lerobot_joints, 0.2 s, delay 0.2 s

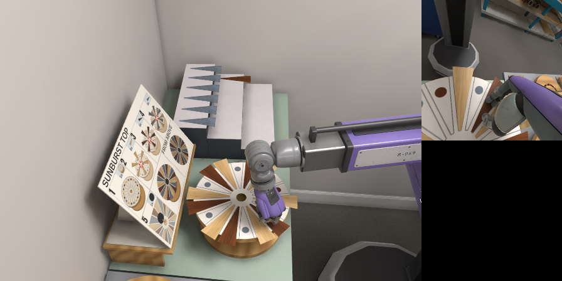R joints -13 89 81 10 -96 -127, 575 127 152, 32 -27 -91, -70 58 -42, 22, tips 15 29 122, 23 66 123, 7 66 123, -8 31 78, -18 32 70. Torso joints 691. Base. Camera 602 826 1109, 12 -71 -69, -99 -13 -4
{"j1.pos": -13.0, "j2.pos": 89.0, "j3.pos": 81.3, "j4.pos": 9.6, "j5.pos": -96.4, "j6.pos": -126.6, "grip.pos": 23, "thumb_x.pos": 15.0, "thumb_y.pos": 29.2, "thumb_z.pos": 121.7, "index_x.pos": 23.1, "index_y.pos": 65.9, "index_z.pos": 123.3, "middle_x.pos": 6.5, "middle_y.pos": 66.2, "middle_z.pos": 123.2, "ring_x.pos": -8.3, "ring_y.pos": 31.0, "ring_z.pos": 78.0, "little_x.pos": -18.3, "little_y.pos": 32.2, "little_z.pos": 70.1, "t1.pos": 691.1, "forward.pos": 0.0, "left.pos": 0.0, "turn_left.pos": 0.0}

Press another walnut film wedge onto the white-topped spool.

{"j1.pos": -14.6, "j2.pos": 89.7, "j3.pos": 71.1, "j4.pos": 9.9, "j5.pos": -96.8, "j6.pos": -124.9, "grip.pos": 24, "thumb_x.pos": 15.1, "thumb_y.pos": 28.7, "thumb_z.pos": 121.7, "index_x.pos": 23.5, "index_y.pos": 66.4, "index_z.pos": 123.0, "middle_x.pos": 5.8, "middle_y.pos": 66.8, "middle_z.pos": 123.2, "ring_x.pos": -8.3, "ring_y.pos": 30.2, "ring_z.pos": 77.1, "little_x.pos": -18.0, "little_y.pos": 32.4, "little_z.pos": 70.5, "t1.pos": 691.0, "forward.pos": 0.0, "left.pos": 0.0, "turn_left.pos": 0.0}
